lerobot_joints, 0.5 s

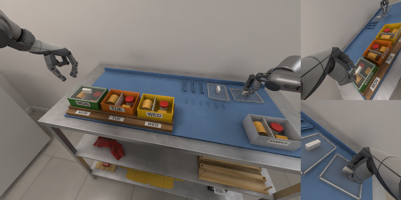R joints 67 85 -81 95 67 -42 49, 696 -539 39, 0 0 -100, 99 -17 0, 9, tips 16 37 134, 26 62 136, 7 63 135, -11 44 65. L joints 83 93 -68 122 99 -55 16, 586 325 215, 0 0 -100, -82 57 0, 21, tips 15 -32 135, 25 -69 136, 7 -69 136, -11 -44 71. Torso joints 632. Base. Head 0 42. Camera 139 -1 487, 74 0 -67, 0 -100 0
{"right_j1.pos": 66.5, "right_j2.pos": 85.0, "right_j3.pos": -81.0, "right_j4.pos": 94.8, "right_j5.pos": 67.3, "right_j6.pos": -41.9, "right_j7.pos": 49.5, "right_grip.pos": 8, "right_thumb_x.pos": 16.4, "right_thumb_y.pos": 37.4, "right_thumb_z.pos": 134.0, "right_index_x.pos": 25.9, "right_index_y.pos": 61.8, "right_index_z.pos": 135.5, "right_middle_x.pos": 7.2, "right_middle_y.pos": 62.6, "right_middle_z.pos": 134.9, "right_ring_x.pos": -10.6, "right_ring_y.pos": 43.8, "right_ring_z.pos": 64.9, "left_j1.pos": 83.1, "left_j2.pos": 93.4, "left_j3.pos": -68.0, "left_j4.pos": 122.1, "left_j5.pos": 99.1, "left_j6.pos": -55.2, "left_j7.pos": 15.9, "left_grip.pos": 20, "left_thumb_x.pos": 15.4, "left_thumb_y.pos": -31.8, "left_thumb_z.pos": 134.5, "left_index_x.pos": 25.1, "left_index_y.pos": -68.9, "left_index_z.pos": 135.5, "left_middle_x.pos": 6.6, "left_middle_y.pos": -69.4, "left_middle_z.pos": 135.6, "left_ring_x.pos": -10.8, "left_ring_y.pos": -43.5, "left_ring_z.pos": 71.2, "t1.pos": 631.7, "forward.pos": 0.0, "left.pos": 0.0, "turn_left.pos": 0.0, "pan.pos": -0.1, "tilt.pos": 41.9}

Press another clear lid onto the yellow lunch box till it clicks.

{"right_j1.pos": 68.5, "right_j2.pos": 86.2, "right_j3.pos": -79.9, "right_j4.pos": 96.5, "right_j5.pos": 69.0, "right_j6.pos": -44.7, "right_j7.pos": 48.8, "right_grip.pos": 0, "right_thumb_x.pos": 18.5, "right_thumb_y.pos": 58.5, "right_thumb_z.pos": 126.4, "right_index_x.pos": 23.5, "right_index_y.pos": 50.5, "right_index_z.pos": 131.4, "right_middle_x.pos": 5.9, "right_middle_y.pos": 54.5, "right_middle_z.pos": 131.0, "right_ring_x.pos": -10.6, "right_ring_y.pos": 45.4, "right_ring_z.pos": 60.9, "left_j1.pos": 83.1, "left_j2.pos": 93.4, "left_j3.pos": -68.0, "left_j4.pos": 122.2, "left_j5.pos": 99.1, "left_j6.pos": -55.1, "left_j7.pos": 15.9, "left_grip.pos": 20, "left_thumb_x.pos": 15.2, "left_thumb_y.pos": -32.8, "left_thumb_z.pos": 134.0, "left_index_x.pos": 25.1, "left_index_y.pos": -68.6, "left_index_z.pos": 135.1, "left_middle_x.pos": 6.6, "left_middle_y.pos": -68.7, "left_middle_z.pos": 134.8, "left_ring_x.pos": -10.8, "left_ring_y.pos": -43.0, "left_ring_z.pos": 71.7, "t1.pos": 631.8, "forward.pos": 0.1, "left.pos": 0.1, "turn_left.pos": 0.0, "pan.pos": -0.1, "tilt.pos": 41.9}
